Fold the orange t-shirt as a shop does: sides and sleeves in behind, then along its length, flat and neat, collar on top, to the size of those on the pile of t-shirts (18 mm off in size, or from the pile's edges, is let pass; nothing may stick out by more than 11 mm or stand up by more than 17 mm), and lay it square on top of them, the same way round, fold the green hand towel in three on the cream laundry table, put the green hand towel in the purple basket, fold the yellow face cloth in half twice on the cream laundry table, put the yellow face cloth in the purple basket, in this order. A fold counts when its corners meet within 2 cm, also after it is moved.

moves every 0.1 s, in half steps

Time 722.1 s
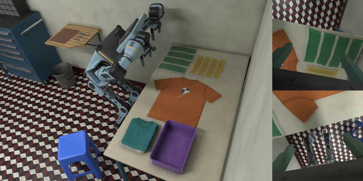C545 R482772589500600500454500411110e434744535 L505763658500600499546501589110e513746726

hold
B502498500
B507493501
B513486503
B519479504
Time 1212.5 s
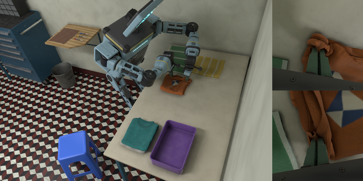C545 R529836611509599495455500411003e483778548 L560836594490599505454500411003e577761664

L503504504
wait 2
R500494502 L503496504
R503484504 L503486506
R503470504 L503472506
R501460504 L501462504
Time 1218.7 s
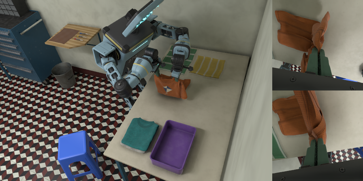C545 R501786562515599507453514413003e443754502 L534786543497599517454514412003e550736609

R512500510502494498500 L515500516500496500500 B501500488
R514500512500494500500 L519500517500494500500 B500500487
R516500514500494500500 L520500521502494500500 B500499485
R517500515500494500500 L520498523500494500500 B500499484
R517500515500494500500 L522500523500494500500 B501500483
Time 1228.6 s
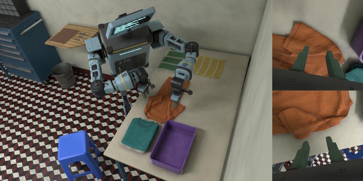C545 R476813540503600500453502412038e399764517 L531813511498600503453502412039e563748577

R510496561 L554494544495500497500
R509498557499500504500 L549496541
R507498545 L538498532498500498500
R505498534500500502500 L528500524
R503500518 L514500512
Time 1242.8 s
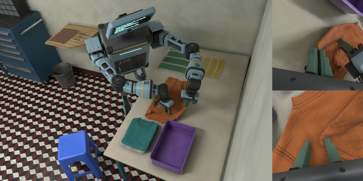C545 R514836511512598486436519575032e432770532 L544811503480598504404479516004e564751577

R507478493495498495500
R498470500500496500500
R491460506502494502500
R485452509503490504497
R480450513505482505500
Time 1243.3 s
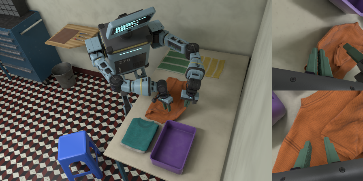C545 R512825512513598487431518570029e429766529 L544811503480598504404479516004e564751577

R475454518505476507500
R470458525506472509500
R468462530506470509495
R465466534506468509500
R462470539506468509500
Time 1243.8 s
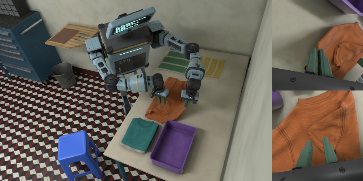C545 R503815520507600494413509549024e422760524 L544811503480598504404479516004e564751577

R460474541506470509500
R458476541506470509496
R458482543506468509500
R460486543505468507500
R460488541503468506500
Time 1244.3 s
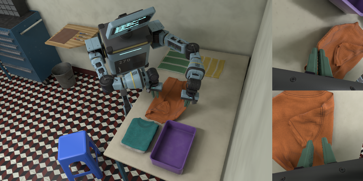C545 R492809531501600499402501522020e415757521 L544811503480598504404479516004e564751577

R462490541501468504496
R464492540500468502500
R464494542502468500500
R463494545502468500500
R463496545500468502497
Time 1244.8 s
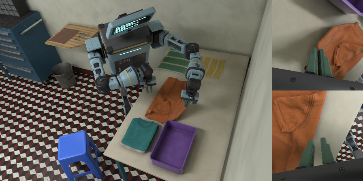C545 R482807543501600500400501491013e408757518 L544811503480598504404479516004e564751577

R465496544500470502500
R470498539500474500500
R477500530500480500500
R482500523500484502500
R490500512
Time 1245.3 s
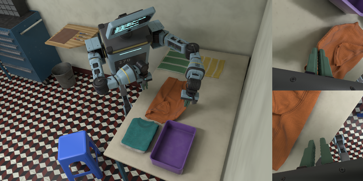C545 R475807551500600500404500471013e405757517 L544811503480598504404479516004e564751577

R496500503500498500500
hold
hold
R495500495 L494494501500502500500
R488500486500498500500 L488486504500502498500
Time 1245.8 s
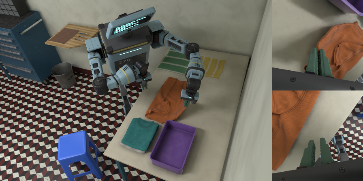C545 R474807550500600500404500470013e404757517 L543810504480598504404480517004e564751577

R480500477500494500500 L483480505
R475500472500494500500 L479478506499500496500
R470500464502494500500 L473476508499502494500
R467500461500494500500 L469474509499502494500
R465500461500492500500 L467478511499502494500
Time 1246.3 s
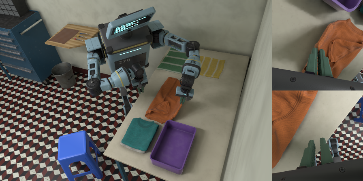C545 R466807541500600500406500465013e394757516 L536804505485599503403484518004e564747578

R465498461500492500500 L465482512499502494500
R463500457500492500500 L465486512499500492500
R460500452500494500500 L463488512498500490500e495480497
R459500450500494500500 L462490514498502488500
R460500454500492500500 L460492515498502488500
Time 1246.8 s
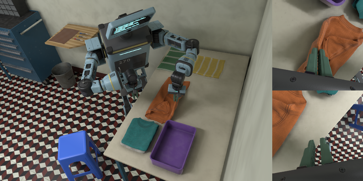C545 R456807529501600500409501458013e380756515 L526800509494600501402494520004e563743577

R468500463500492500500 L460494517498502488500
R478500475500494502500 L462498516498502490500
R490500487 L464506516499502492500
R497500494498498500500 L464514516499502494500
L464524516499500494500
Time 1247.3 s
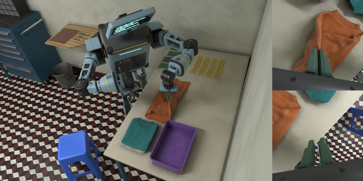C545 R452807524500600500411500454013e374756516 L516802513502600500402502521004e561741575

R500500500500500500500 L464532516499500494500
L466540516499502496500
L466544518499502496500
L466542518499500494500
L466538516497500494500
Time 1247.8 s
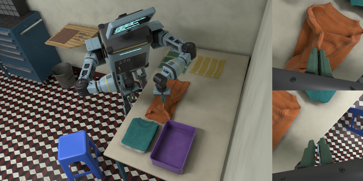C545 R452807524500600500411500454013e374756516 L506812517507600499403507522004e557745572

L466536516497502494500
L468536515499500494500
L468536515499500494500
L468538515499500494500
L468538515499500494500
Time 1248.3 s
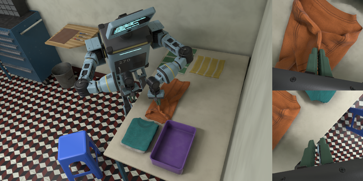C545 R452807524500600500411500454013e374756516 L497823522513599497403513522004e551750567

L472538515499500494500e475512486
L474536514499500496500
L477532510497500496500
L483526509
L487518506500500498500
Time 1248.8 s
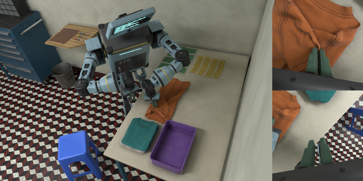C545 R452807524500600500411500454013e374756516 L491831525516599496404517522004e546754564

L494510503500500498500
hold
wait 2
L497504505500500498500
L496508511499500496500
L494512515499500496500
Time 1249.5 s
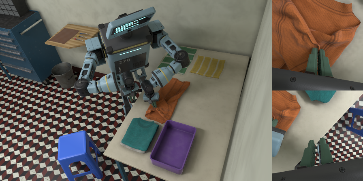C545 R452807524500600500411500454013e374756516 L490833526518598496404519522004e544755564

L494512513499500496508
L495510509
L495508507500500500519
L493504505
L490500504501500504507
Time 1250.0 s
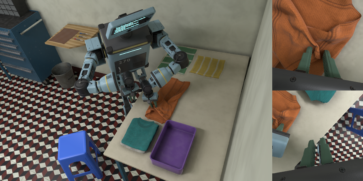C545 R452807524500600500411500454013e374756516 L489835528520598496405520522025e543756563

L487498504501500506500
L483496505501500508500
L481490505504500510500
L483484505504500510500
L490476502501496506500
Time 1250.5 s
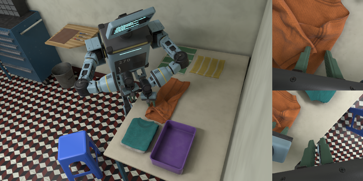C545 R452807524500600500411500454013e374756516 L484833530512599498403513522032e543757563

L500468500501492506500
L508458501501490506500
L512450500501486508500
L520450501501476508500
L531458503501468504500
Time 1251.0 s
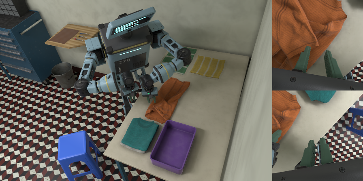C545 R452807524500600500411500454013e374756516 L487822530506600499401506509032e549752566

L542464507500466502500e538476524
L550466510499466504503e546476531
L557470513499466504500
L561474514501466504500
L563476514501464504500
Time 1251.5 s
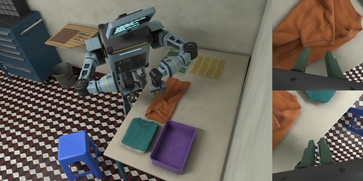C545 R452807524500600500411500454013e374756516 L501813533503600500403502477035e562747576

L561482516501464504500
L557486515501466504500
L553490516500466502503
L551492516502466502500
L551492516505466503500
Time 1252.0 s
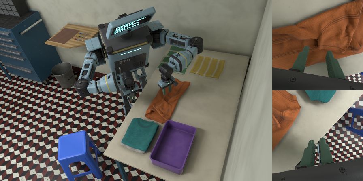C545 R452807524500600500411500454013e374756516 L516809537499600501416500446038e573746588

L551492516505466503500e527492540
L549494516505466503500
L550496518505466503500
L550498518505466503500
L543496517503468504500
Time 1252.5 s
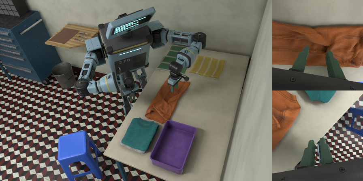C545 R452807524500600500411500454013e374756516 L530807542495600504438499422038e580745600

L537498516502472502500
L531500513502478502500
L522500509502484502500
L511500504
hold
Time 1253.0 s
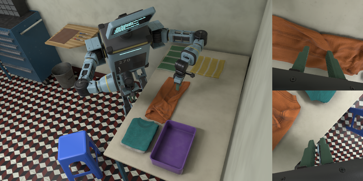C545 R452807524500600500411500454013e374756516 L537807546492600504453500412038e583746607

hold
hold
R508502511 L497500496500502500500
R516504522498500500505 L495502493500506500500
R524506533498498500500 L492506487498510500500
R531506542498498500508 L491506485498512500503
